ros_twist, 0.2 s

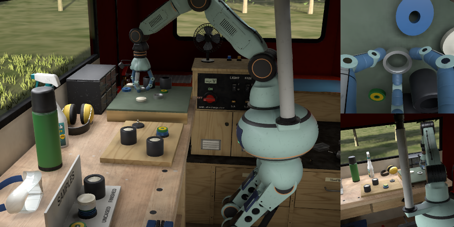R 523 -179 75, 0 0 -100, -16 -99 0, 43, tips 0 -29 147, 26 15 147, -26 15 147. Base. Camera 184 1693 609, 10 -94 -33, -99 -11 0

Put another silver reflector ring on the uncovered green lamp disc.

twist: {linear: {x: 0.000, y: 0.000, z: 0.000}, angular: {x: 0.00, y: 0.00, z: 0.00}}
gripper: {position: 0.026}
thumb: {thumb_x: 0.000, thumb_y: 0.029, thumb_z: -0.011}
index: {index_x: -0.035, index_y: -0.023, index_z: -0.018}
middle: {middle_x: 0.039, middle_y: -0.023, middle_z: -0.018}
cmd_vel: {linear: {x: 0.000, y: 0.000}, angular: {z: 0.00}}
